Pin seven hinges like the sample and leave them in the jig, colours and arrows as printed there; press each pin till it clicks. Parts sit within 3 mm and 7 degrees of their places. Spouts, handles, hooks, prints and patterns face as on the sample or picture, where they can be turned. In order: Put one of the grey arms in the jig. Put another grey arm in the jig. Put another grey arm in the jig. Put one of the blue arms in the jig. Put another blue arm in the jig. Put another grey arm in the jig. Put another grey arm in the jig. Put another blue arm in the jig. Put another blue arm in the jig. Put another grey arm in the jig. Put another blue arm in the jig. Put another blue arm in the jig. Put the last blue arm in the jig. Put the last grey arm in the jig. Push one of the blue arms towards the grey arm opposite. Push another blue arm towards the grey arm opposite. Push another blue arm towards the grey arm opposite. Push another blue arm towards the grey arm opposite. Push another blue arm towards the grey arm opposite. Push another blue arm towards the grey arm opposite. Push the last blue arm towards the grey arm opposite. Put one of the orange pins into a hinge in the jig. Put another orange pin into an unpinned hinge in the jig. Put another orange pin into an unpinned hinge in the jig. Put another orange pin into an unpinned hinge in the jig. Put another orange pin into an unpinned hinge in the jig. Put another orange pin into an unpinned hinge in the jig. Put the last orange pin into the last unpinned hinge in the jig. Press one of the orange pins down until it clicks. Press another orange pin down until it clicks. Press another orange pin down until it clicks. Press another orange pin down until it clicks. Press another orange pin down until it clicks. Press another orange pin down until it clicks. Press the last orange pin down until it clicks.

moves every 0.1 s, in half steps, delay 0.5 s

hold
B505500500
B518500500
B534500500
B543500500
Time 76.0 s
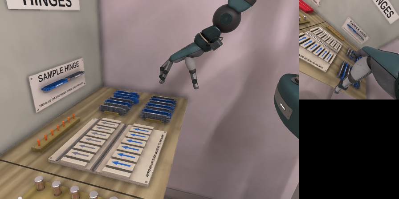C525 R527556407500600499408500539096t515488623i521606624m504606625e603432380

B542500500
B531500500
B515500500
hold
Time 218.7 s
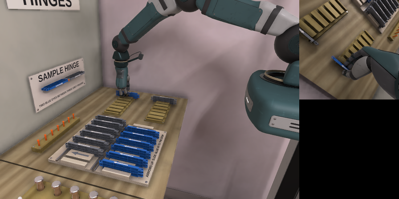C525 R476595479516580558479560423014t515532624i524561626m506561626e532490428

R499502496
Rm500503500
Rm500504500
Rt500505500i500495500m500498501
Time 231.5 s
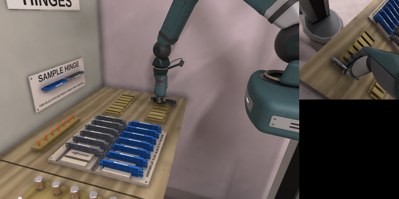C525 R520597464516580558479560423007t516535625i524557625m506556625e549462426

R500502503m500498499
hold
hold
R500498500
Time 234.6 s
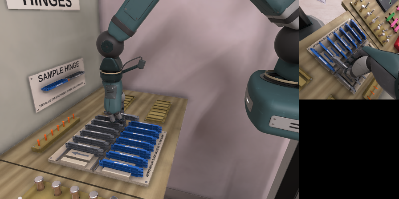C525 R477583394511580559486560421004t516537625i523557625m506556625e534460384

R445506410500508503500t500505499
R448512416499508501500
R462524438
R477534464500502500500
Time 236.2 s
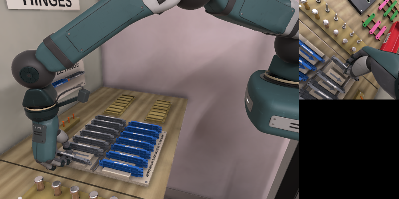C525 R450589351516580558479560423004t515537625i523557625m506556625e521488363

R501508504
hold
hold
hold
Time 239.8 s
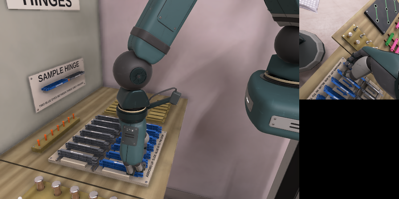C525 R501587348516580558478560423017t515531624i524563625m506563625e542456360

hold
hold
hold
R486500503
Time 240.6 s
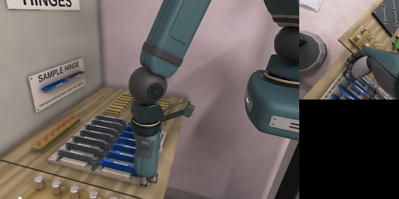C525 R506593347516580558479560423017t515531624i524563625m506563625e542458357

R487500504
R492500503
hold
Rm500500501
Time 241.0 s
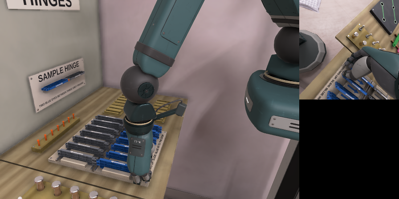C525 R502593348516580558479560423017t515531624i524563625m506563625e540459358

hold
R497500500
R511500500
R528500500m500501500
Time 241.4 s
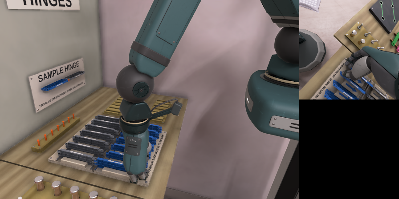C525 R500593349516580558479560423017t515531624i524563625m506563625e539460359

R538500515
R539498532
R522498538
R506500531
R490500519
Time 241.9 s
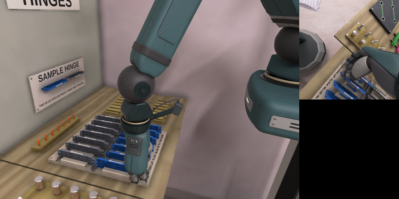C525 R502593349516580558479560423017t515531624i524563625m506562626e539459359

R483500512
R480500506
R482500504
R485500504
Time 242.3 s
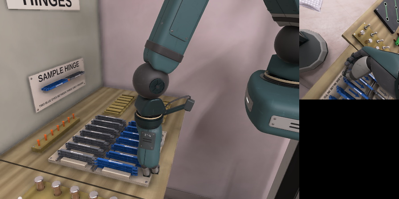C525 R508593354516580558478560423017t515531624i524563625m507563625e542456361

R487500504
R492500503
hold
hold
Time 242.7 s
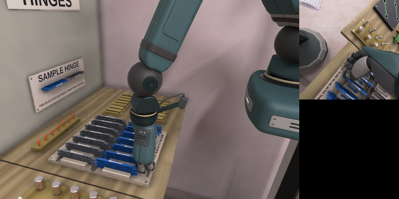C525 R504593357516580558479560423017t515531624i524563625m507563625e540457363

R513500498m499500500
R530500501
R540500516
R537500533
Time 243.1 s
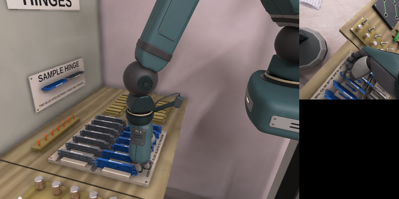C525 R503593357516580558479560423017t515531624i524563625m507563625e539458363

R522500538
R503500531
R490500519
R483500509
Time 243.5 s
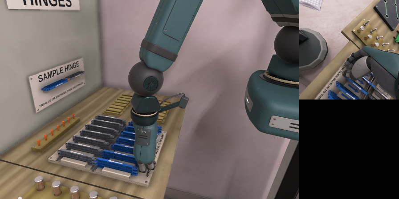C525 R506593358516580558479560423017t515531624i524563625m506563625e540457363

R480500506
R480500506
R485500504
R487500502
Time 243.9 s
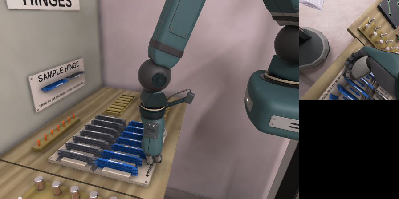C525 R510593364516580558478560423017t515531624i524563625m506563625e542454367

R493500502
hold
hold
hold
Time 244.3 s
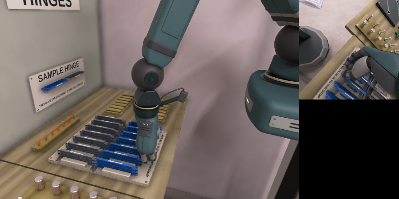C525 R506593366516580558479560423017t515531624i524563625m506563625e540456368

R513500498
R528500500
R538500518
R537498533
R522498538
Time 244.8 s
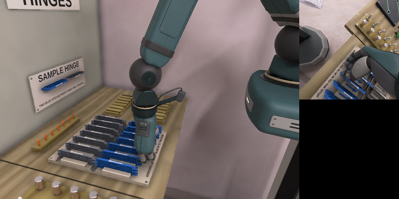C525 R505593366516580558479560423017t515531624i524563625m507563625e540456368

R505500530
R490500519
R482500510
R480500506
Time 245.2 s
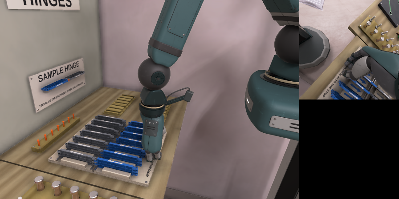C525 R511593368516580558479560423017t515531624i524563625m506563625e541454369

R482500504
R485500504
R486500503
hold
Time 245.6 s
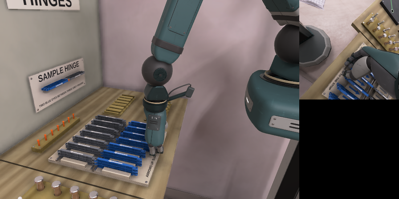C525 R511593374516580558479560423017t515531624i524563625m506563625e542453372

hold
hold
R511500500
R528500502
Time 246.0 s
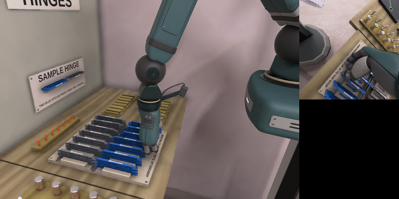C525 R508593375516580558479560423017t515531624i524563625m506563625e540454373

R540500516
R537500533
R522500538
R503498531
R489498517
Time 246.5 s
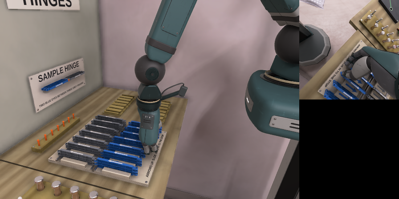C525 R508593374516580558479560423017t515531624i524563625m506563625e540454373

R483500509
R480500506
R482500504
R483500503
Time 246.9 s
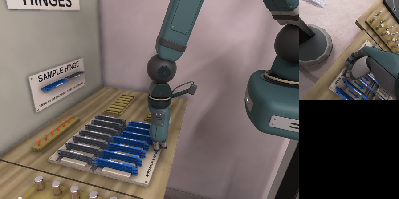C525 R515593380516580558478560423017t515531624i524563625m506563625e542452376

R487500504
R492500503
hold
hold
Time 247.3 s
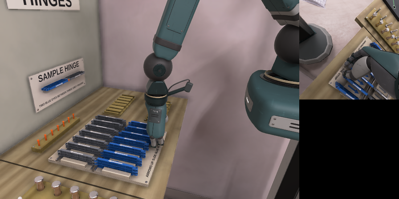C525 R512593383516580558479560423017t515531624i524563625m506563625e541453378

R513500498
R530500501
R538500518
R537500533
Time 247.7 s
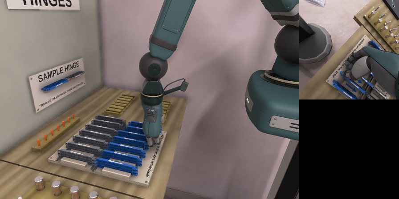C525 R510593383516580558479560423017t515531624i524563625m507563625e541454378

R522500538
R505500530
R489500517
R482500510
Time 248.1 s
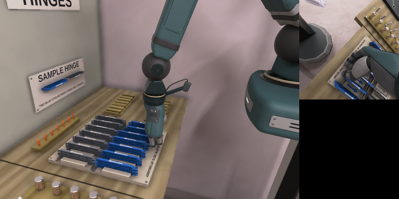C525 R513593383516580558479560423017t515531624i524563625m506563625e542453378

R480500506
R482500504
R483500503
R483500503m500501500
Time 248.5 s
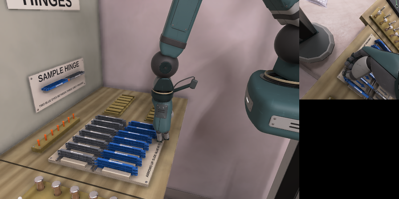C525 R517593390516580558479560423017t515531624i524563625m506563625e543451383

R483500503
hold
Rm499501501
hold
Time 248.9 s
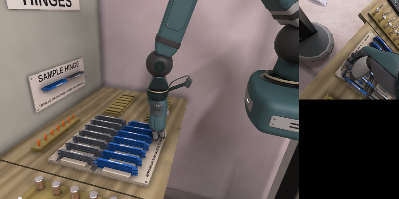C525 R514593392517580558479560423017t515531624i524563625m506562625e542452384

R490500502
R499500499m498502501
R508500497
R513500496m498502501
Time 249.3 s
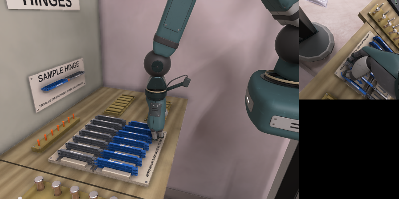C525 R513593392517580558480560423017t515531624i524563625m508562625e541453384

R513500496
R507500498
R501500501m501499499
R494500503
R489500503
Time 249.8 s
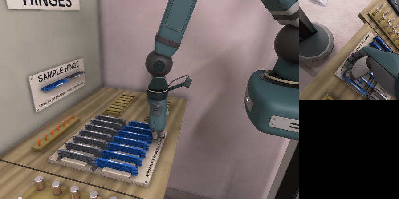C525 R514593391516580558479560423018t515531624i524563625m506563626e542452383

R486500503
R489500503
R489500503
R489500503
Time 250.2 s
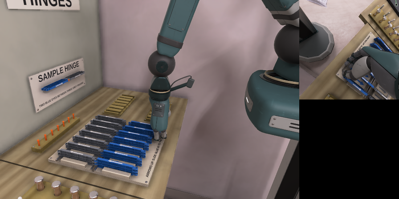C525 R515593391516580558479560423018t515531624i524563625m506563626e543452383

hold
hold
hold
R513500498
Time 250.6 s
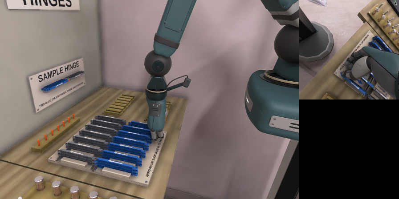C525 R513593392516580558479560423017t515531624i524563625m506563625e542453384

R530500501
R538500518
R539500535
R522500538
R505500530
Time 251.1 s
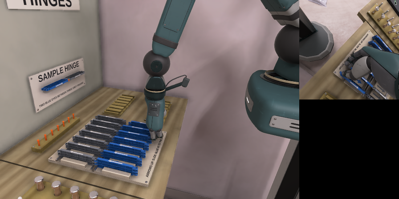C525 R512593392516580558479560423017t515531624i524563625m507563625e541453384

R489500517
R482500510
R480498506
R482500504
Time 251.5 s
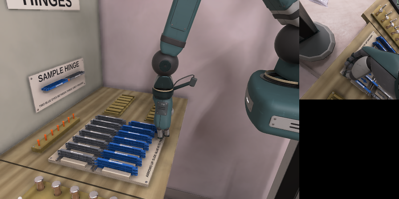C525 R519593395516580558479560423017t515531624i524563625m506563625e544451386

R485500504
R486500503
hold
hold
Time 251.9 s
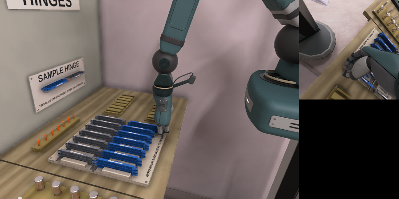C525 R518593400516580558479560423017t515531624i524563625m506563625e543451389

hold
R504496499t500503499i500499500m500499500
R514488497t501510498i500496499m499496499
R514478497t502518495i499492498m499492497
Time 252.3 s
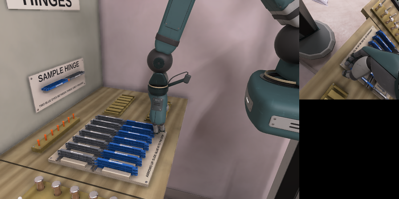C525 R515593401516580558479560423017t515531624i524563625m507563625e542452389

R504470496t502519493i499490497m499491496
R480474492501508504500t499492502i501502501m500503501
R452480487502516510500i501505502m501506503
R425488480500526514500
R406494476499532518500
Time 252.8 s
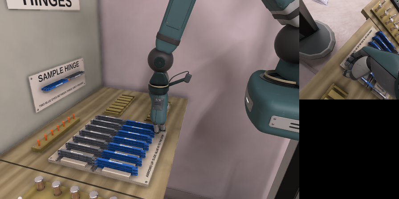C525 R516592400516580558479560423012t515534624i524561625m506561625e544451389

R398498473497534520500
R396500475495536520500
R398500473493538521500
R398498473490538521500
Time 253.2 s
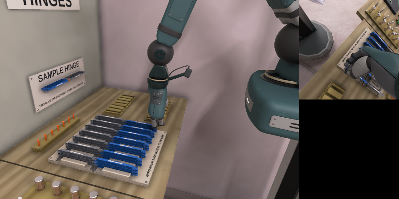C525 R512587399516580557472560425007t516537623i524559625m506560624e547448387

R396498472490536521500
R396498472488536521500
R398498473488538521500
R399498475485538521500
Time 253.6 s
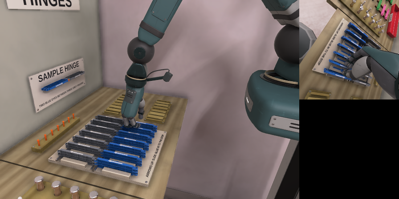C525 R491586393519584551447553434014t515532624i524561626m507561625e542453385

R399500475485536521500
R398500473482536521500
R398500473479536522500
R399500475479536522500
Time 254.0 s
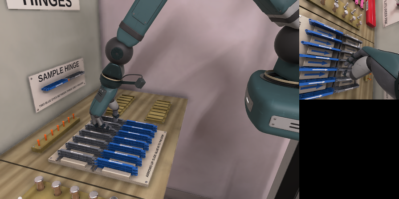C525 R469586387519590540424539448014t515532624i524561626m507561625e535459383

R401502476478534520500
R408506477478532520500
R428514483482524516500
R453522488489516511500
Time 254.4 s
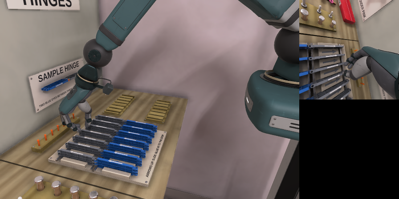C525 R448586382515596524408522468014t515532624i524561626m507561625e529467382

R474518495493508507500
R489510497
hold
hold
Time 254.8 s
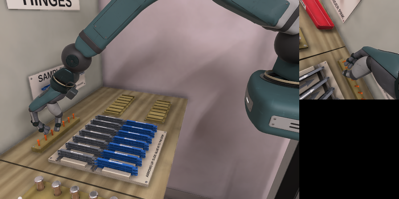C525 R427587376505600506401506490014t515532624i524561626m507561625e522478381

hold
R500510500
R499520501
R499522501
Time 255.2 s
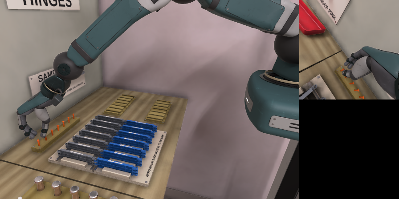C525 R419590374500600500400500498014t515532624i524561626m507561625e519485380

R499516501
R500510500
R500506500
hold
